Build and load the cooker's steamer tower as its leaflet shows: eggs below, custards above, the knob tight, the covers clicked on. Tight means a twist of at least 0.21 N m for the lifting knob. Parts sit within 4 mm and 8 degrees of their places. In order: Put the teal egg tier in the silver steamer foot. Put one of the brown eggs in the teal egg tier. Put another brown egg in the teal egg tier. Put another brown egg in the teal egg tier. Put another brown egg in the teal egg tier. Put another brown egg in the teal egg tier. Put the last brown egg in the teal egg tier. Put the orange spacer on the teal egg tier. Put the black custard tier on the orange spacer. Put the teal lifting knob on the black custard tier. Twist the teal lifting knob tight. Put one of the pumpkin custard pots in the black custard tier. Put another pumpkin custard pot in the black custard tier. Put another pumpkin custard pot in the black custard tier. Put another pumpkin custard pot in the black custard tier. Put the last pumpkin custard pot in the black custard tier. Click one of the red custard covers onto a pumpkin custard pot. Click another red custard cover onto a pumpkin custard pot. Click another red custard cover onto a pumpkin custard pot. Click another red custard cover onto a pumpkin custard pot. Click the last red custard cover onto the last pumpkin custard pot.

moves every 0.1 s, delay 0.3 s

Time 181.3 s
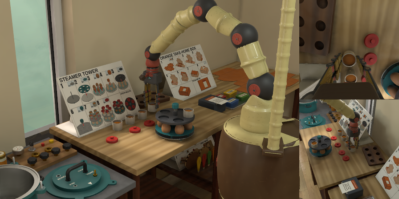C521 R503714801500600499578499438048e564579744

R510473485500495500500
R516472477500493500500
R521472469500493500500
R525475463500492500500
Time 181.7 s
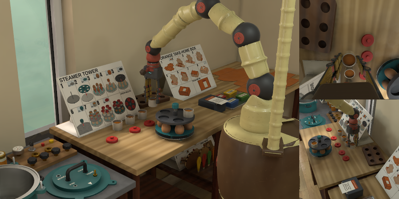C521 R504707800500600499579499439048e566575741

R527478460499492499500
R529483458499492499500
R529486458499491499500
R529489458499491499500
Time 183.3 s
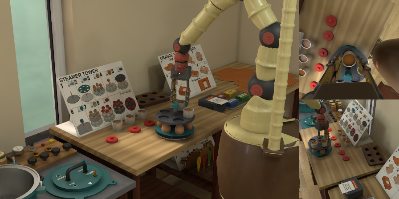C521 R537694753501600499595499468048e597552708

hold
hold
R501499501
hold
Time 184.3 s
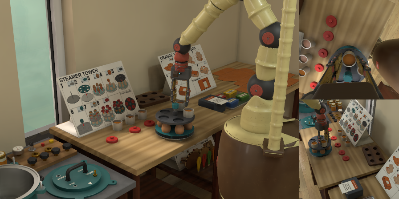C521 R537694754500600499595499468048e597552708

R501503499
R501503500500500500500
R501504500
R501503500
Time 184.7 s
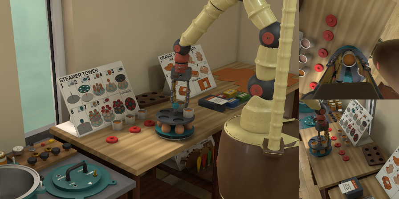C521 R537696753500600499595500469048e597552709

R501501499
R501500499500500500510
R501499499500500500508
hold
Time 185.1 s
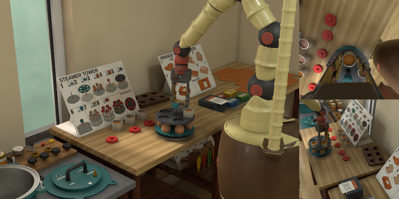C521 R537698753500600499595500468048e595553710

R501499500
hold
hold
hold
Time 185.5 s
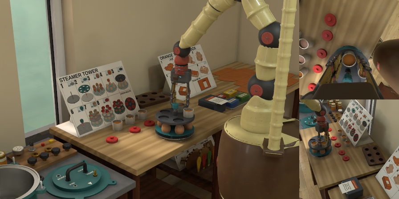C521 R537698753500600499595499468056e595553710

hold
R501492499
R500484499500500500505
R496474499500499500500
R490468499500498500500
R476469499500496500500
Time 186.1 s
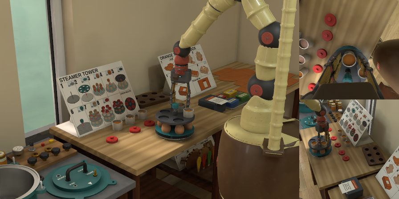C521 R537697753500600499595499468056e596553709

R464476498500495500500
R454486498500495500500
R450495498500495500500
R449500498500494500500
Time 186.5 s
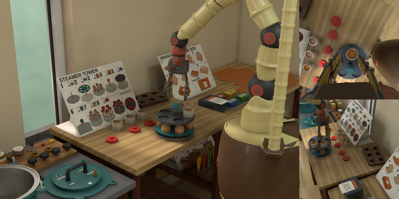C521 R532685753500600500596500471061e598550706

R450504497499494501500
R450507497499494501500
R450510498500494501500
R451513498500495502500
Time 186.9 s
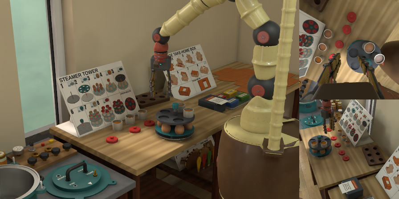C521 R510682752501600500598499479061e586553710

R452516497500495502500
R453519498500494502500
R455522498500494501500
R459526498500495501500
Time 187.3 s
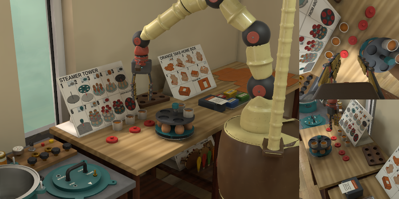C521 R488687750502600499599498488061e569561714

R464529498500495502500
R475530499500495502500
R486528500500496502500
R495522501
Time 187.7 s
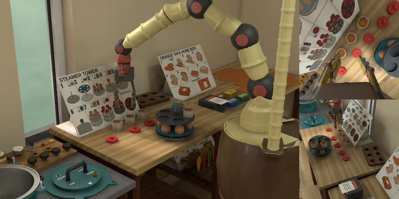C521 R468697749502600499600498496061e552573717

R500514501501498501500
R502506500
R501501500500500501500
R501499500
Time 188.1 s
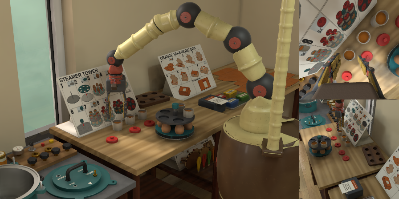C521 R460710749501600499600499502061e543582719

hold
hold
hold
R501503500
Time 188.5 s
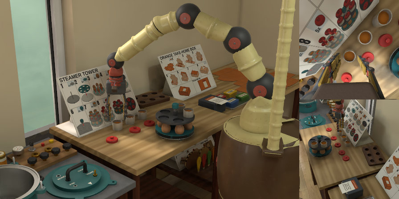C521 R460711749500600499600500503061e543583719

R502509500
R502513500
R501513501
R501510501
R501507500
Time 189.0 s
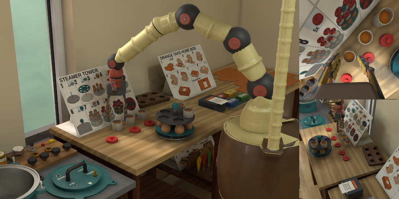C521 R460713749500600499600500502061e542584719

R501503500
hold
R501498500
R501498500500500500483
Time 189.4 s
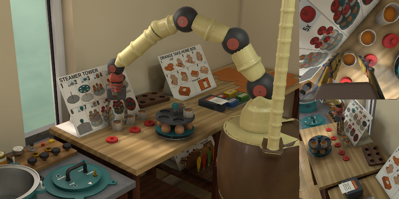C521 R460719749500600499600500502061e540587720

hold
hold
hold
hold
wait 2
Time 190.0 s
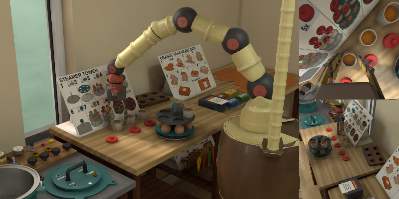C521 R460719749500600499600500502059e540587720

hold
hold
R501498500500500500494
hold
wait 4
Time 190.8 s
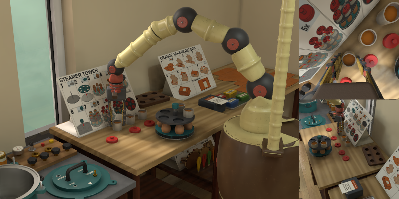C521 R460719749501600499600499502048e540587720

hold
R501496500
R501493500
R501490500
R501488499
R501486498
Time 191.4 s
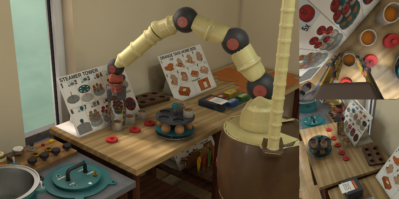C521 R460719749501600499600499502048e540587720

R502484496
R504483491
R507481485
R513479479
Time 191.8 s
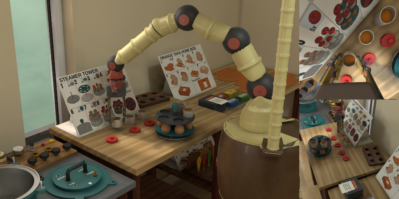C521 R460714748500600499600500502048e542584719

R520477475
R530477473
R538476472
R544477472
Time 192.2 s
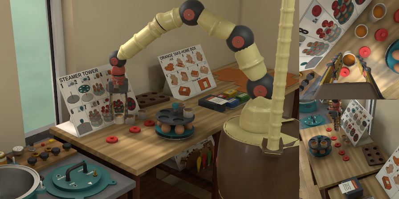C521 R464706741500600500600500502048e546578715

R547479474
R549481478
R551483481
R552485484
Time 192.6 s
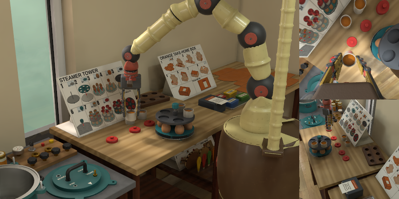C521 R481697730499600500600501503048e561566708

R554487486
R555489490
R554491494
R550495499
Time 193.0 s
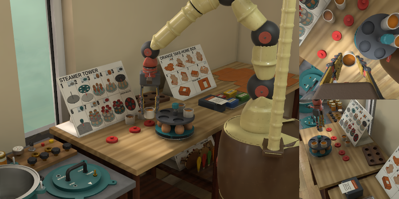C521 R506690721499600500600501503048e585553700

R544500504
R534506508
R524511510
R514512509
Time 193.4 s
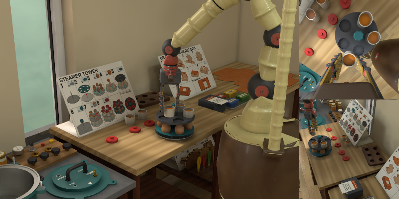C521 R525688720499600500600501502048e599550697

R507510506
hold
R502500500
hold
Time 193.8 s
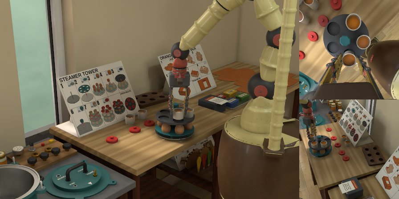C521 R534693723500600499600500502048e603550697

hold
hold
R500501501
R500503501
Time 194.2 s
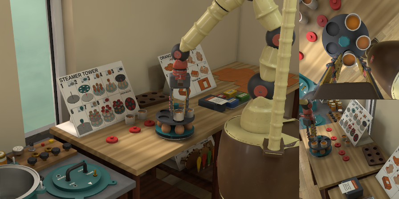C521 R534694723501600500600499502048e602550698

R501504501
R501503501
R502503501
R502503500
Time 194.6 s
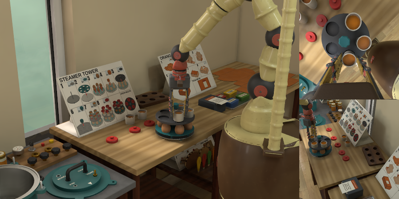C521 R534696724501600499600499502048e601550698

R501503500
R501501500500500500510
R501500500500500501508
hold
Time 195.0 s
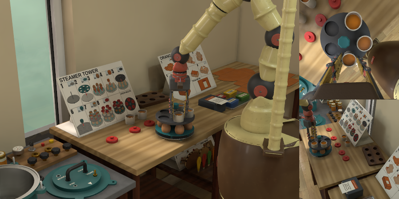C521 R534697724501600499600499502048e600551699

R501499501500500500500
hold
hold
hold
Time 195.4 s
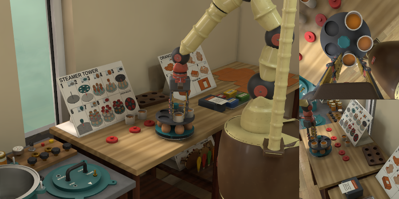C521 R534698724500600500600500502048e600551699

hold
hold
R501492500
R501484500500500500505
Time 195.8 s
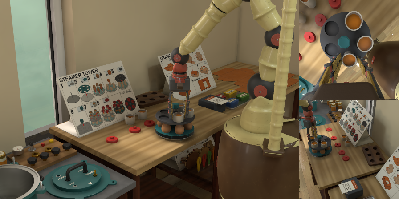C521 R534698724500600500600500502056e599551699

R499473502500499500500
R496466505500497500500
R488466511500496500500
R479471517500496500500
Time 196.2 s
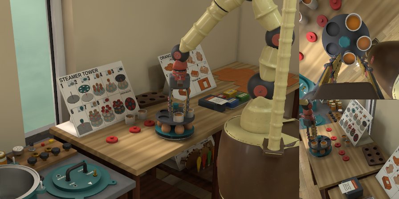C521 R534694724500600500600500503056e602550698

R469482524500495500500
R462492529500495500500
R461502531500495499500
R462507532500494500500
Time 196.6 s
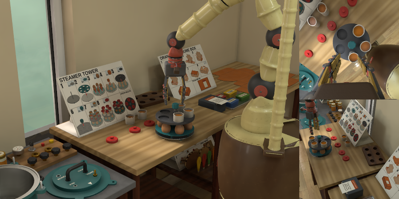C521 R526680729500600500600500509061e605548697

R462512531500494501500
R463515530501494501500
R464518529501494501500
R464520528501494501500
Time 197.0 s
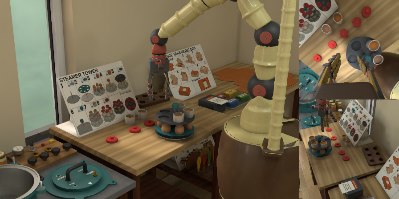C521 R506683744501600499598499518061e584554708

R465522527501494501500
R466524527501494501500
R468526525501495502500
R471528523500495502500
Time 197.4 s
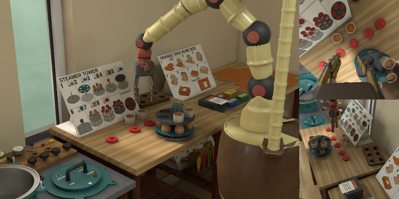C521 R490692756502600499596499527061e567563717

R478527517500495501500
R485525512501496501500
R492519505
R498513501501499502500
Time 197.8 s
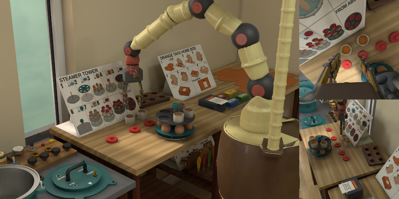C521 R477704766502600498594499534061e554576726

R501506499
hold
hold
R501504499
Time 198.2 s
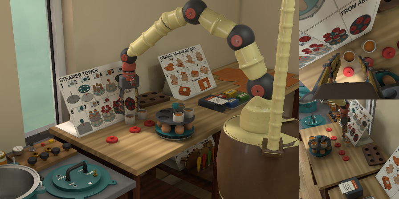C521 R475711767500600499593500536061e551580728

R501509498
R501512498
R500512499
R501511499
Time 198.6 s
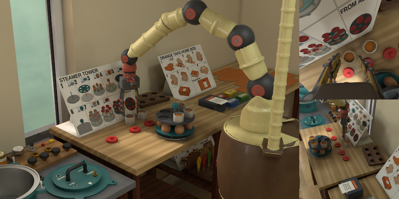C521 R475713767500600499593500536061e550580728

R501508499
R501503499
hold
hold
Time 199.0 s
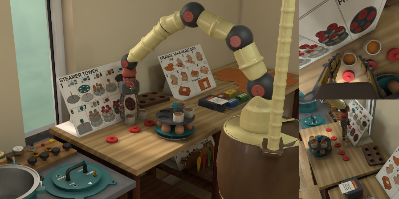C521 R475719767500600499593500536061e548583729

R501498500500500500483
hold
hold
hold
R501498499
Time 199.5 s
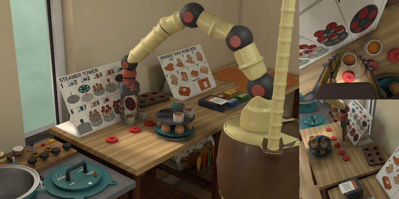C521 R475719767500600499593500536061e548583729

hold
hold
hold
R501498499500500500494
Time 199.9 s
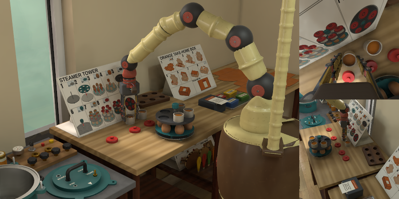C521 R475719767500600499593500536048e548583729

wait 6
R501496500
R501493500
R501490500
R501489499
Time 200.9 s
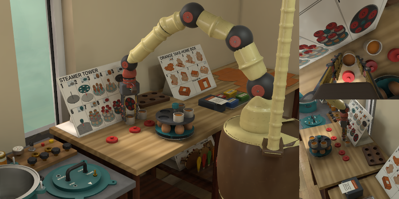C521 R475719767500600499593500536048e548583729

R501486499
R501484499
R503480498500498500500
R505476496500496500500
